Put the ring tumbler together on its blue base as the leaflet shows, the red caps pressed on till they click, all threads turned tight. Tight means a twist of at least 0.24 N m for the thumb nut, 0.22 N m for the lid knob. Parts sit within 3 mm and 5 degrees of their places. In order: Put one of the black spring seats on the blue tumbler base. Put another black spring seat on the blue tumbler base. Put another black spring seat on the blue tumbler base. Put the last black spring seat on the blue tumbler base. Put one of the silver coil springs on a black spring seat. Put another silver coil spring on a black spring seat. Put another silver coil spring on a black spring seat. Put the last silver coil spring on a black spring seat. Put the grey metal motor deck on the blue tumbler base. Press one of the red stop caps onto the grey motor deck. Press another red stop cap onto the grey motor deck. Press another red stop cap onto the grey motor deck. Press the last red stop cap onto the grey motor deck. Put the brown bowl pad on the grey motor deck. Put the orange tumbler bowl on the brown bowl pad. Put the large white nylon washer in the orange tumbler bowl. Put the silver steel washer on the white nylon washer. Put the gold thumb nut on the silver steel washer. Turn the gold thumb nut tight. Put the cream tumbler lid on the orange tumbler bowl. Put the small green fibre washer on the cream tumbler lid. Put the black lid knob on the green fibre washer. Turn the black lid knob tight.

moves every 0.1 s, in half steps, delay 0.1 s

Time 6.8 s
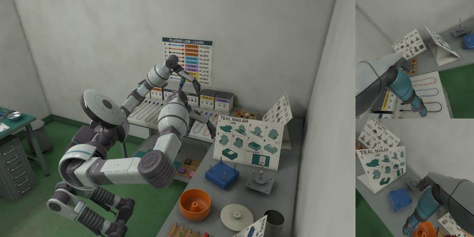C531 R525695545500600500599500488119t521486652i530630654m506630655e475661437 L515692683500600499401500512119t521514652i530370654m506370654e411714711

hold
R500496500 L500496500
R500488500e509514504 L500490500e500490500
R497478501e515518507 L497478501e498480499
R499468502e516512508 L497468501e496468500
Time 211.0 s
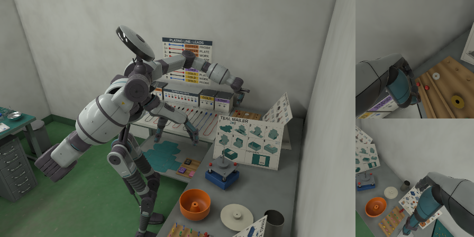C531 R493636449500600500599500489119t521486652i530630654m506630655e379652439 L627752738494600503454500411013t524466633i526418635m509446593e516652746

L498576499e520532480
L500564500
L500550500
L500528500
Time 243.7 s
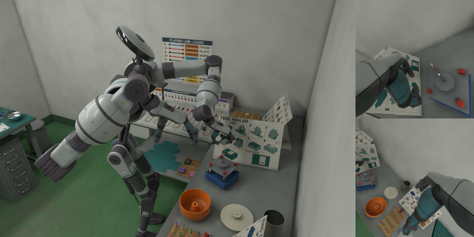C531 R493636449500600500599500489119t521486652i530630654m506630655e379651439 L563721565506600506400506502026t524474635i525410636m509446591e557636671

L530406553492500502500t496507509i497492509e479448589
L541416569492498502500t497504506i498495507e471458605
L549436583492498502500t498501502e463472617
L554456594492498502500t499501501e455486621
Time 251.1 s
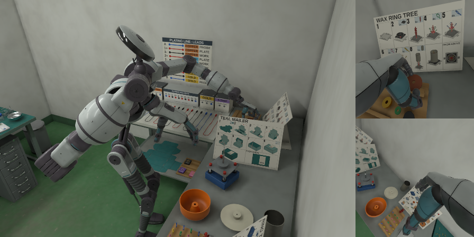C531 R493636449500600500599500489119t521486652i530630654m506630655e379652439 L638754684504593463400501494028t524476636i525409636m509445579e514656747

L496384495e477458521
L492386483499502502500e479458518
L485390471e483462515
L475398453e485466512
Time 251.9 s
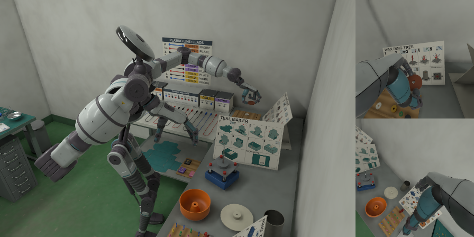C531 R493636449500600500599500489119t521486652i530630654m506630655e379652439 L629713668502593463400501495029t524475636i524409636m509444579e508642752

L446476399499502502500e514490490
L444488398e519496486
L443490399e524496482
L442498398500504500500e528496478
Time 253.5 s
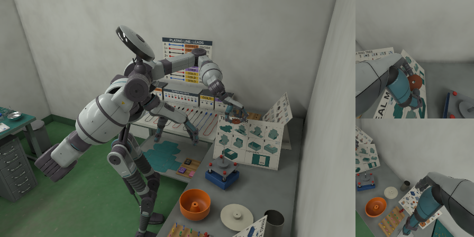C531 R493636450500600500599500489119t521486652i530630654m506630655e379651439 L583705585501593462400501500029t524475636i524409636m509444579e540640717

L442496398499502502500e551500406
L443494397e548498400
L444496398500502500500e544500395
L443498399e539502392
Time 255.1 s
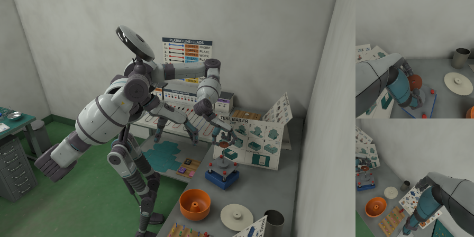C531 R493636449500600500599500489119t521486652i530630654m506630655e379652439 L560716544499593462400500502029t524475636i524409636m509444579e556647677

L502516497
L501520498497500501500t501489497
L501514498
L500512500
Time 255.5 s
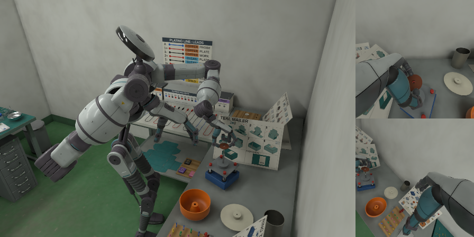C531 R493636449500600500599500489119t521486652i530630654m506630655e379652439 L560719544499592461400500502028t524475636i524409636m509444579e556650677

L500512500
L500512500
L500512500
hold
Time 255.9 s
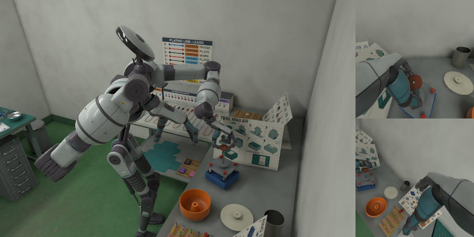C531 R493636449500600500599500489119t521486652i530630654m506630655e379652439 L560721544499592461400500502028t525475636i524409636m509444579e556652677

hold
hold
L500514500e501502498
L500532500e499512497
L500548500e498528496
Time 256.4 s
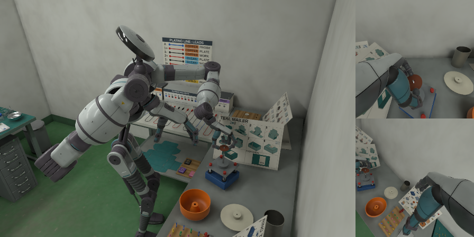C531 R493636449500600500599500489119t521486652i530630654m506630655e379652439 L560723544499592461400500502028t525475636i524409636m509444579e556653677

L500554500e498534496
L500562500e498540496
L500562500e498540496
L500558500e495538497
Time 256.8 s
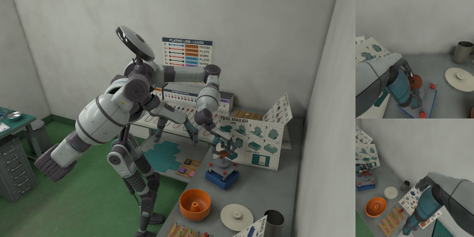C531 R493636449500600500599500489119t521486652i530630654m506630655e379652439 L560735543499592461400500503028t525475636i524408636m509444579e555661676

L500556500e495534497
L500546500
L498534499
L498518499
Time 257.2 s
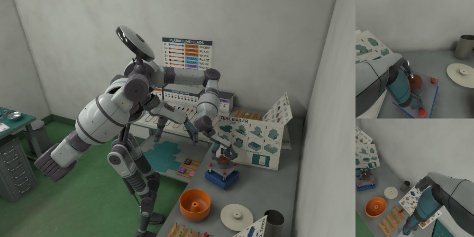C531 R493636449500600500599500489119t521486652i530630654m506630655e379651439 L560745544499592461400500502028t525475635i524408636m509444579e554667675

L500506500
hold
hold
Lt501492498i501507499
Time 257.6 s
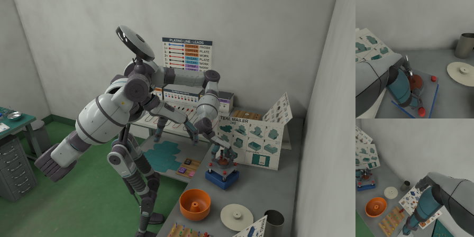C531 R493636449500600500599500489119t521486652i530630654m506630655e379651439 L560747543499592461400500502028t525475635i524408636m509444579e554668675

L500498500t500497500i500503500
L500496500t500500501i500500501
L500492500t500501502i500500501
L500478500t499501502i500500502
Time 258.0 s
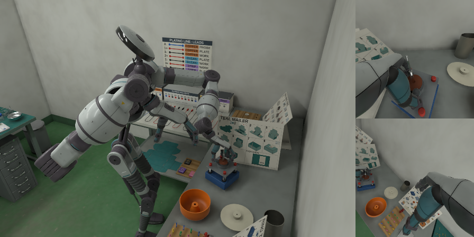C531 R493636449500600500599500489119t521486652i530630654m506630655e379651439 L560746544499592461400500502030t525476636i524407638m509444579e554667675

L500460500t498500502i500499503e505472503
L501436498t500503506i499498506e508454503
L498426499t500505509i499498508m500501504e507450504
L500448500t497505507i498495507m500502508e504466505
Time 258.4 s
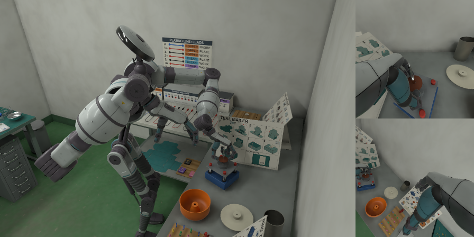C531 R493636449500600500599500489119t521486652i530630654m506630655e379652439 L561737543499592460400500502034t523479641i523405643m509444579e555660676

L500480500i499496503m500502509
Lt497501500m500501509
Lt501501499m500500506
L500500500m500499504
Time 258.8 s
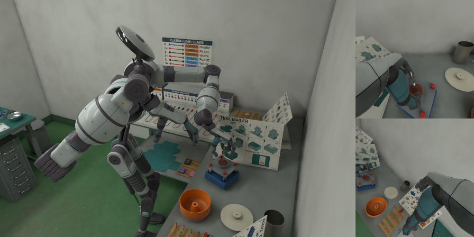C531 R493636449500600500599500489119t521486652i530630654m506630655e379652439 L560732543499592461400500502039t520482646i522400648m509446590e556658676

Lt501501500
Lm500500501
hold
hold
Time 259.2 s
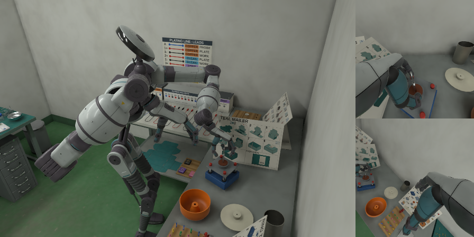C531 R493636449500600500599500489119t521486652i530630654m506630655e379652439 L560732543499592461400500502040t522483646i522400647m509446592e556658676

hold
Lt500503502i501496503m499500506
Lt501511506i504486507m498498525
Lt498521507i507477507m498472551
Lt498523504i509477503m501433554
Lt498518500m502435535
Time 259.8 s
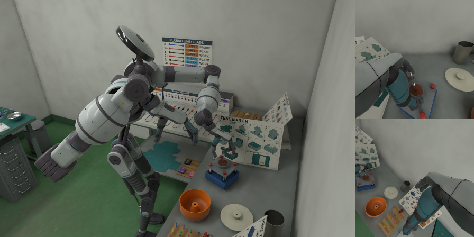C531 R493636449500600500599500489119t521486652i530630654m506630655e379652439 L560732543499592461400500502071t521499653i527380655m507435632e556658676

Lt502510499i505494499m502452512
Lt501505499m501478500
hold
Lt500501500
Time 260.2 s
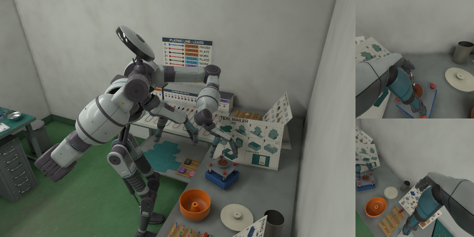C531 R493636449500600500599500489119t521486652i530630654m506630655e379652439 L560732543499592461400500502119t521513652i533371654m509372655e556658676

L498496499500502500500t500494502i500502501m500501500
L496482495503510499500t500490501i500505501m500506500
L491466487505520496500t500488501i500508501m500509500
L480472468509528494500t500489500i500509500m500511500e507462478
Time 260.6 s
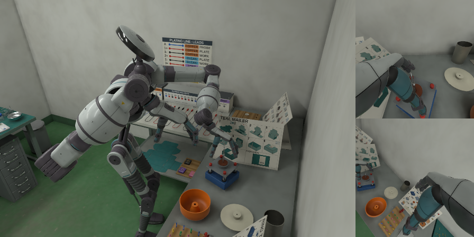C531 R493636449500600500599500489119t521486652i530630654m506630655e379652439 L560731543498592461400500505116t521509653i533373655m509372655e556657676

L464494448509534494500i500510499m500511500e509470456
L457514437510538492500i500510500m500511500e509484442
L457522437510538492500t500499498i500510500m500511500e507492441
L457524437510536492500t500496499i500510500m500511500e506494439
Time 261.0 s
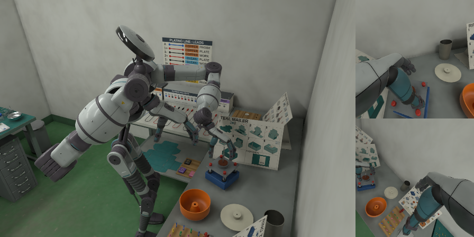C531 R493636449500600500599500489119t521486652i530630654m506630655e379652439 L553729533494595469405504531090t522498653i533387655m509387654e558651666

L458524440509536494500t500492500i500511500m500511500e504492438
L456524439507538493500t500490500i500511500m500511500e502490437
L458526440507538493500t500489500i500510500m500506500e500490433
L457524437508536491500t500489500i500505500m500505500e498490430
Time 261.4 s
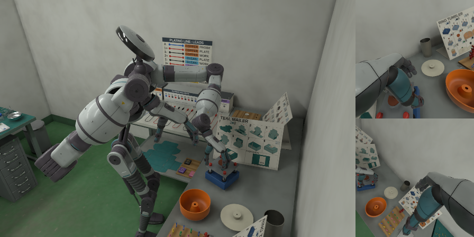C531 R493636450500600500599500489119t521486652i530630654m506630655e379652439 L544735521492597478417506555068t522489653i533401655m509401655e558649652

L457524437510536492500t499500500i500501500m500501500e496488429
L456526439510538492500t500493500i500505500m500507499e493488426
L456526439509538494500t500501500i500502500m500501500e491486425
L458524440507536493500t500496500m500502500e489496429
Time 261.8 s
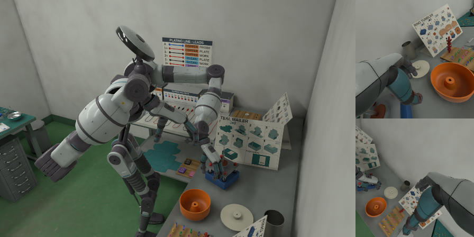C531 R493636449500600500599500489119t521486652i530630654m506630655e379652439 L535740508493599487435506575055t521482653i533406655m509406654e557646636

L456524439507536493500t500494500i500502500m500502500e488526438
L456526439510536492500t501484498i500507499m500508498e487552446
L458526440510536492500t500498500i500499500m500499500e485564450
L462524445507534493500e483558453
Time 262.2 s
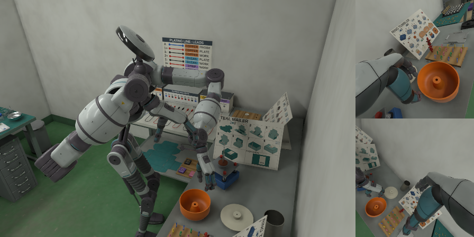C531 R493636449500600500599500489119t521486652i530630654m506630655e379652439 L526745496496600495456503590041t522472653i533411654m509411653e554654624

L466518452506530494500m500495501e483546460
L473514464503522495500e484536469
L481510474502514497500e490528479
L490506486501508498500e495516490
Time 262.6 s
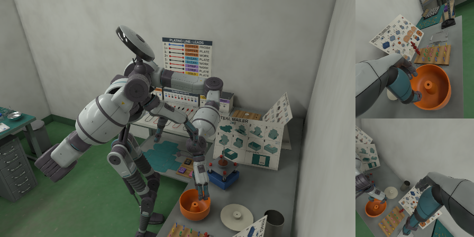C531 R493636449500600500599500489119t521486652i530630654m506630655e379651439 L520749487500600500474500597051t521478653i533406655m509406654e551661617

hold
hold
L499500502
hold
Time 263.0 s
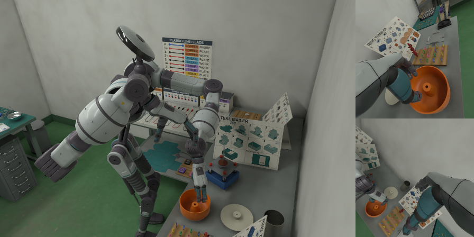C531 R493636449500600500599500489119t521486652i530630654m506630655e379652439 L520749486500600500477500597051t521478653i533406655m509406654e551662616

hold
hold
L488512497e496532502
L477522495e490566505
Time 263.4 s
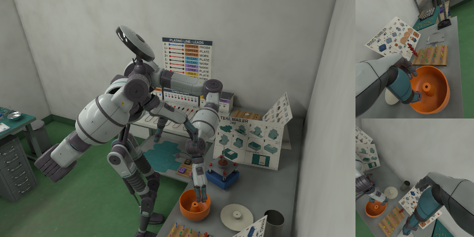C531 R493636449500600500599500489119t521486652i530630654m506630655e379652439 L519750486501600500477500597051t521478653i533406655m509406654e550663616

L474536495e484586506
L484536495e482582510
L489546498e480586513
L496548500e476586515
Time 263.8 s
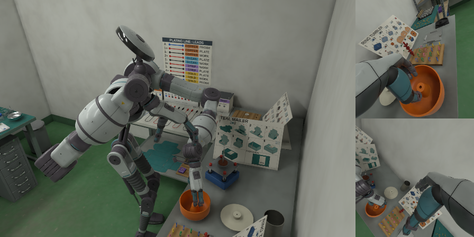C531 R493636449500600500599500489119t521486652i530630654m506630655e379652439 L515758485500600500477500597052t521478653i533406655m509406654e547681618

L500550500e475584517
L503544499e473576516
L500536500e475562513
L501520498e482540510
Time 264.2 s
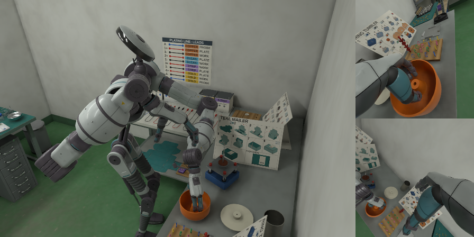C531 R493636449500600500599500489119t521486652i530630654m506630655e379652439 L515767485500600500477500597052t521478653i533406655m509406654e541696620

hold
L497504501
hold
L500500500499500502500
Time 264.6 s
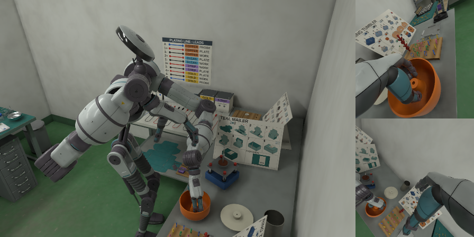C531 R493636449500600500599500489119t521486652i530630654m506630655e379652439 L515768485500600500477500597052t521478653i533406655m509406654e540699621

hold
hold
hold
Le509476494
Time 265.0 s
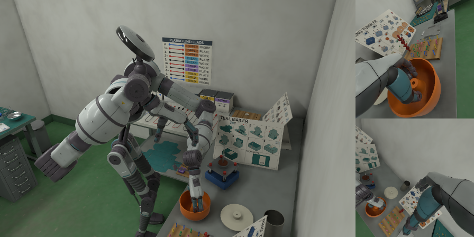C531 R493636449500600500599500489119t521486652i530630654m506630655e379652439 L515768485500600500477500597052t521478653i533406655m509406654e540699621

Le519452486
Le524436482
Le520436480
L500500500e518434479
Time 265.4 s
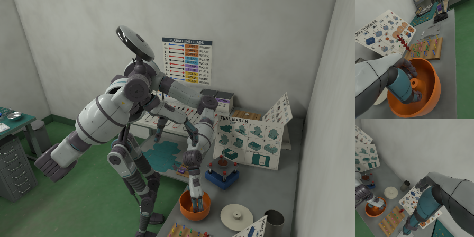C531 R493636449500600500599500489119t521486652i530630654m506630655e379652439 L515768485500600500477500597052t521478653i533406655m509406654e544688618

Le514440478
hold
hold
hold
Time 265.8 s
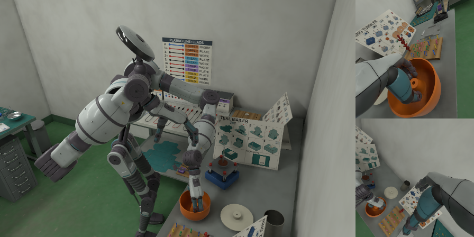C531 R493636449500600500599500489119t521486652i530630654m506630655e379652439 L515768485500600500477500597052t521478653i533406655m509406654e546680615

hold
Lt500496500i500502500m500502500
Lt500493500i500505500m500505500
hold
Lt500495500i500505500m500505500
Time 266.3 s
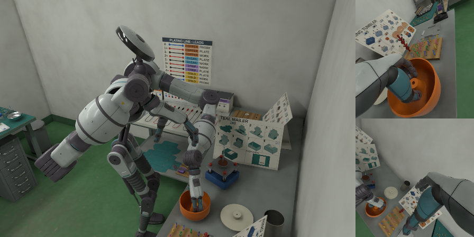C531 R493636449500600500599500489119t521486652i530630654m506630655e379652439 L515768485500600500477500597042t521472653i533410655m509410654e546680615

Lt500496500i500505500m500505500
Lt500496500i500505500
Lt500496500i500505500m500504500
Lt500501500i500505500m500504500
